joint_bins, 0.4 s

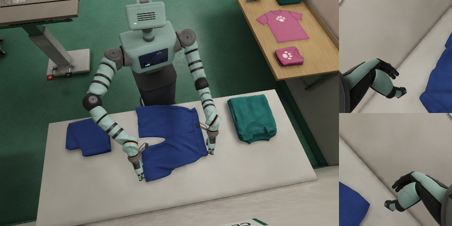R joints 92 56 -101 71 65 -41 82, 709 -292 187, 24 -2 -97, 96 -12 24, 35, tips 13 16 104, 18 63 105, 4 63 105. L joints 64 12 -5 58 42 -80 25, 714 121 190, 13 -3 -99, -96 26 -14, 34, tips 12 -16 104, 17 -62 105, 3 -62 105. Torso joints 274. Base. Camera 783 -151 1147, -35 13 -93, 35 94 0

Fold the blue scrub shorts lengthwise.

127 128 128 126 129 130 126 108 128 128 128 128 128 128 128 128 128 129 127 127 126 127 129 128 105 128 128 128 128 128 128 128 128 128 128 133 122 134
